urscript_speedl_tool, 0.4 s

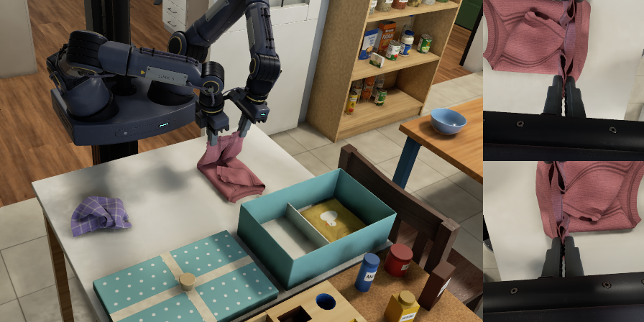R -4 808 1213, 7 98 18, 55 12 -83, 3. L 82 808 1270, -19 98 3, -55 -13 83, 3. Base. Camera 945, 6 58 81, 99 -10 0

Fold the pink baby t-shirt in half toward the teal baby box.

speedl(in_tool([-0.002, 0.098, 0.037, 0.19, 0.04, 0.01]), a=5) # right
rq_move(249) # right
speedl(in_tool([-0.010, -0.098, 0.032, -0.19, 0.00, -0.02]), a=5) # left
rq_move(255) # left
set_base([0.000, 0.000, 0.000])
